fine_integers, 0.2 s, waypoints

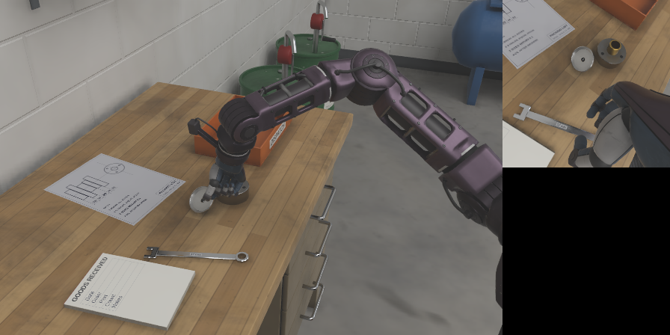R 512 -447 140, 54 20 -82, -51 -69 -51, 16, tips 14 20 91, 14 59 91, 5 37 62, -9 34 55, -18 33 50. Camera 768 326 736, -35 -77 -54, -91 41 0
51247,-44692,13983,-24923,9463,-6299,1574,1382,1977,9057,1402,5921,9140,520,3701,6196,-856,3391,5534,-1818,3260,4989

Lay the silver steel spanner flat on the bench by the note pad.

done
